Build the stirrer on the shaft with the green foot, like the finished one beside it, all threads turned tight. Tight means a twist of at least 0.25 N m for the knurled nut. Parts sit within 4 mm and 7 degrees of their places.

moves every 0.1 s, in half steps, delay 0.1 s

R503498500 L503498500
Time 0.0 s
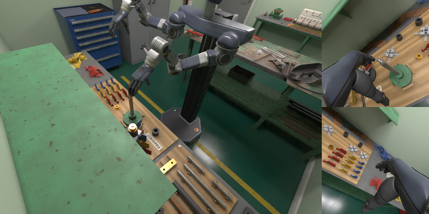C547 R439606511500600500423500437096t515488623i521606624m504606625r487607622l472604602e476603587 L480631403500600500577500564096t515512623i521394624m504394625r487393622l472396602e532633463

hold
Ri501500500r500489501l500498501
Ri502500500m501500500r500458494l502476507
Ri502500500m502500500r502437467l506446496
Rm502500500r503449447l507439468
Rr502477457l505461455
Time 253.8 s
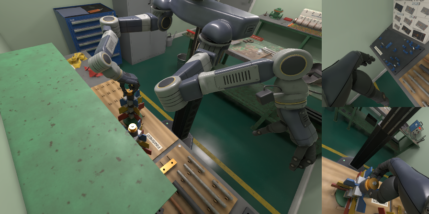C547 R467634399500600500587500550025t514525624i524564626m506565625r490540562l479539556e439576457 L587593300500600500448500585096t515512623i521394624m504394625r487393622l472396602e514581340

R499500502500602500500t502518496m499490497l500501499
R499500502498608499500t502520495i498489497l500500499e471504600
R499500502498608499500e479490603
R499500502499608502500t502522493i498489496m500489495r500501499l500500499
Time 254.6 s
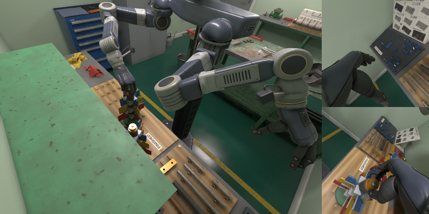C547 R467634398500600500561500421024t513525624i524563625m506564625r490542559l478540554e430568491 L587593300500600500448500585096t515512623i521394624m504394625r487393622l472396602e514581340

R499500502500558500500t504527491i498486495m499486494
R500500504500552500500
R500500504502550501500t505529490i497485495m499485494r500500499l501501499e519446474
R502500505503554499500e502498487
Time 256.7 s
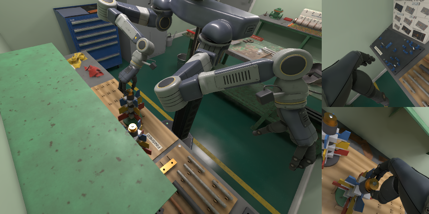C547 R466633399499600500421499438026t507525624i524564626m506567626r490543556l478542551e435559469 L587593300500600500448500585096t515512623i521394624m504394625r487393622l472396602e514581340

R503480504t504489500i500515499m500513499r500498503l501498503
R502462505498500499500t506486501i499519500m500515500r500496505l501497504
R496452518497496496500t506489501i499514500m500511500r500498506l500499504
R478458549493490492500l500499503e484478601
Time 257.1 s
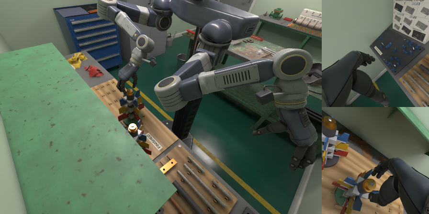C547 R466629399500600500421500439050t510514624i524578625m506580625r490541559l478540554e435557471 L587593300500600500448500585096t515512623i521394624m504394625r487393622l472396602e514581340

R465468581488486488500t503499500i500501500r500500502e486486656
R461476597486486487500r500500502l501500502e500504678
R465484599486488488500r500500502e517540680
R470490599487494489500r500500502l501500502e538554677
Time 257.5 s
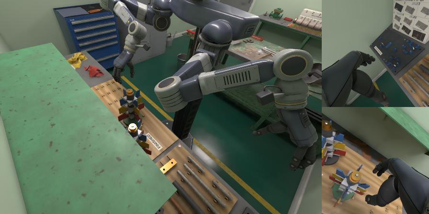C547 R460621413508599493427501432060t515509625i523584625m506584626r490540563l478539557e433554500 L587593300500600500448500585096t515512623i521394624m504394625r487393622l472396602e514581340

R472492598489500490500r500500502
R476496595491504491500l500500501
R480500586492506494500l500500501e591522627
R486504565494508495500e575514583
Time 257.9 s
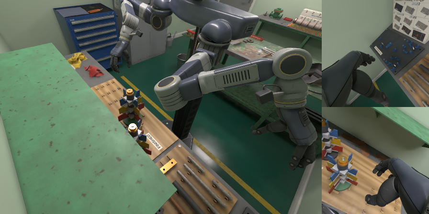C547 R454620431515598486428500430060t515510624i524584625m506584626r490540566l479539559e445564536 L587593300500600500448500585096t515512623i521394624m504394625r487393622l472396602e514581340

R491502540495506496500
hold
R498500504
hold
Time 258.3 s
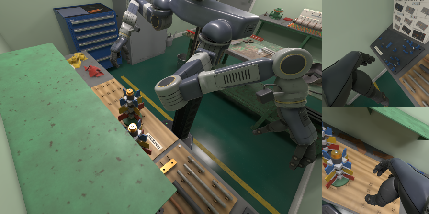C547 R451620443517596480426500433060t515510624i524584625m506584625r490540566l479539560e457566549 L587593301500600500448500585096t515512623i521394624m504394625r487393622l472396602e514581340

hold
hold
hold
hold
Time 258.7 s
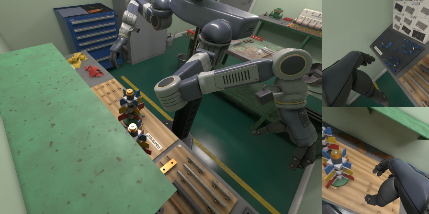C547 R451620442518597481426500433060t515510624i524584625m506584625r490540566l479539560e457566549 L587593300501600500448500585096t515512623i521394624m504394625r487393622l472396602e514581340

hold
hold
hold
hold
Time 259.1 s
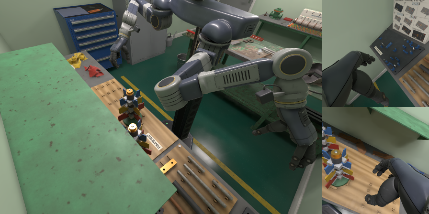C547 R451620442518597481426500433060t515510624i524584625m506584626r490540566l479539560e457566549 L587593300500600500448500585096t515512623i521394624m504394625r487393622l472396602e514581340

hold
hold
hold
hold
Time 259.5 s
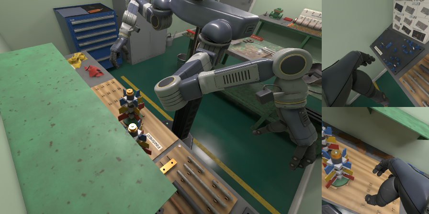C547 R451620442518597481426500433060t515510624i524584625m506584625r490540566l479539560e457566549 L587593300501600500448500585096t515512623i521394624m504394625r487393622l472396602e514581340

done
